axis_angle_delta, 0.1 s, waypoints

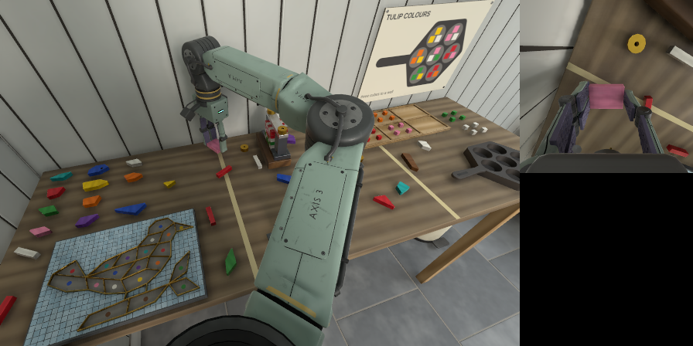R 814 -70 49, 0 0 -100, -88 -48 0, 49. Base. Camera 234 -24 486, 67 -21 -71, -30 -95 0

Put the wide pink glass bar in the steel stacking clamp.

position: -1.4 -0.7 2.2; rotation: 0.35 0.33 0.88 0.6; gripper: 4.4
base: 0.0 0.1 0.0
